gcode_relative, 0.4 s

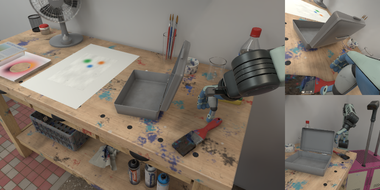R 522 371 114, -4 14 -99, 99 -12 -6, 46, tips 12 10 105, 17 69 106, 3 69 106, -10 69 102, -23 71 91. Camera 121 672 547, 76 -20 -62, -27 -96 -1

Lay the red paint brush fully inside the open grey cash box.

G91 G1 X13.7 Y-25.2 Z-30.0 A-0.8 B-1.7 C15.2 S47.7
